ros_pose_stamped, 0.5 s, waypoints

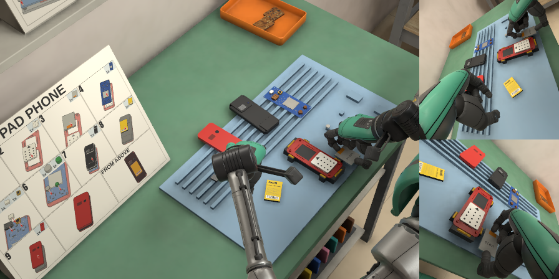R 314 -39 16, 0 0 -100, 100 -4 0, 24, tips 16 20 106, 16 74 107, 6 43 68, -9 41 60, -21 40 55. L 406 193 90, 0 0 -100, -42 91 0, 15, tips 16 -25 124, 15 -68 126, 6 -43 74, -10 -40 66, -21 -39 60. Base. Camera -29 835 1180, 41 -48 -78, -77 -64 -1
right_pose: {position: {x: 0.3138, y: -0.0394, z: 0.0160}, orientation: {x: 0.720, y: 0.694, z: 0.001, w: 0.001}}
right_gripper: {position: 0.0239}
right_thumb: {thumb_x: 0.0163, thumb_y: 0.0198, thumb_z: 0.1064}
right_index: {index_x: 0.0164, index_y: 0.0738, index_z: 0.1073}
right_middle: {middle_x: 0.0064, middle_y: 0.0434, middle_z: 0.0676}
right_ring: {ring_x: -0.0095, ring_y: 0.0406, ring_z: 0.0603}
right_little: {little_x: -0.0212, little_y: 0.0396, little_z: 0.0549}
left_pose: {position: {x: 0.4064, y: 0.1926, z: 0.0898}, orientation: {x: -0.216, y: 0.976, z: -0.002, w: 0.002}}
left_gripper: {position: 0.0151}
left_thumb: {thumb_x: 0.0155, thumb_y: -0.0254, thumb_z: 0.1244}
left_index: {index_x: 0.0151, index_y: -0.0676, index_z: 0.1258}
left_middle: {middle_x: 0.0065, middle_y: -0.0435, middle_z: 0.0741}
left_ring: {ring_x: -0.0098, ring_y: -0.0401, ring_z: 0.0662}
left_little: {little_x: -0.0213, little_y: -0.0390, little_z: 0.0598}
base: {forward: 0.0000, left: 0.0000, turn_left: 0.000}

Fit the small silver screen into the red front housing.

right_pose: {position: {x: 0.3143, y: -0.0396, z: 0.0246}, orientation: {x: 0.723, y: 0.691, z: 0.001, w: 0.001}}
right_gripper: {position: 0.0089}
right_thumb: {thumb_x: 0.0162, thumb_y: 0.0221, thumb_z: 0.1057}
right_index: {index_x: 0.0169, index_y: 0.0702, index_z: 0.1063}
right_middle: {middle_x: 0.0064, middle_y: 0.0444, middle_z: 0.0663}
right_ring: {ring_x: -0.0100, ring_y: 0.0412, ring_z: 0.0595}
right_little: {little_x: -0.0209, little_y: 0.0402, little_z: 0.0541}
left_pose: {position: {x: 0.4065, y: 0.1924, z: 0.0899}, orientation: {x: -0.216, y: 0.976, z: -0.002, w: 0.002}}
left_thumb: {thumb_x: 0.0166, thumb_y: -0.0258, thumb_z: 0.1244}
left_index: {index_x: 0.0156, index_y: -0.0678, index_z: 0.1249}
left_middle: {middle_x: 0.0063, middle_y: -0.0433, middle_z: 0.0749}
left_ring: {ring_x: -0.0098, ring_y: -0.0401, ring_z: 0.0663}
left_little: {little_x: -0.0211, little_y: -0.0390, little_z: 0.0599}
base: {forward: 0.0003, left: 0.0000, turn_left: 0.000}
